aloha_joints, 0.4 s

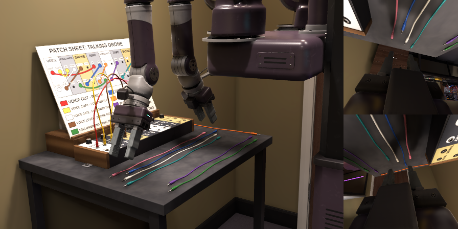R joints -23 64 14 104 -65 30 5, 353 -176 74, -5 -52 -85, 99 -11 1, 40. L joints -11 55 32 97 -78 31 7, 352 247 72, -6 53 -85, -99 -11 0, 40. Torso joints 845. Base. Camera -342 953 409, 58 -78 -24, -80 -59 -3
[-0.197, 0.955, 0.558, 1.690, -1.367, 0.545, 0.119, 0.42, -0.398, 1.116, 0.245, 1.823, -1.138, 0.527, 0.086, 0.42, 0.845, 0.000, 0.000, 0.000]

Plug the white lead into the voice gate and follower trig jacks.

[-0.298, 1.060, 0.620, 1.597, -1.443, 0.638, 0.217, 0.42, -0.416, 1.197, 0.345, 1.751, -1.372, 0.610, 0.253, 0.42, 0.845, 0.000, 0.000, 0.000]
